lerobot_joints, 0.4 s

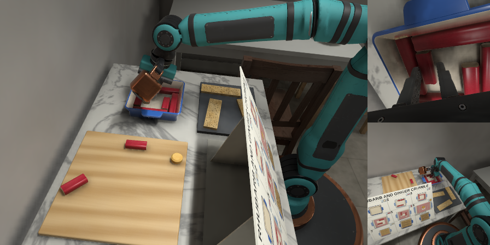R joints 5 -6 111 5 59 -100, 645 -31 33, 26 5 -96, -96 -5 -26, 27. Base. Camera 466 681 606, 5 -72 -69, -99 -15 7
{"j1.pos": 4.5, "j2.pos": -5.7, "j3.pos": 111.5, "j4.pos": 4.7, "j5.pos": 59.4, "j6.pos": -99.9, "grip.pos": 24, "forward.pos": 0.0, "left.pos": 0.0, "turn_left.pos": 0.0}

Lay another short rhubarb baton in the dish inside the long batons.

{"j1.pos": 4.4, "j2.pos": -6.0, "j3.pos": 110.1, "j4.pos": 4.5, "j5.pos": 61.2, "j6.pos": -99.0, "grip.pos": 24, "forward.pos": 0.1, "left.pos": 0.0, "turn_left.pos": 0.0}
